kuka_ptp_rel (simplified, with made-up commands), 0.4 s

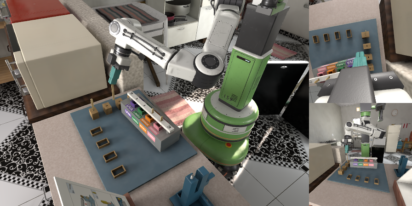R joints -32 70 81 111 -51 -94 -63, 796 -186 198, 40 -7 -91, -16 -99 0, 1. Torso joints 477. Base. Camera 1174 464 724, -52 -54 -66, -74 68 3

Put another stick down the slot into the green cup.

PTP_REL {A1 -12.82, A2 1.32, A3 -0.68, A4 12.28, A5 -4.88, A6 -3.94, A7 -1.20}
GRIP(2.2)
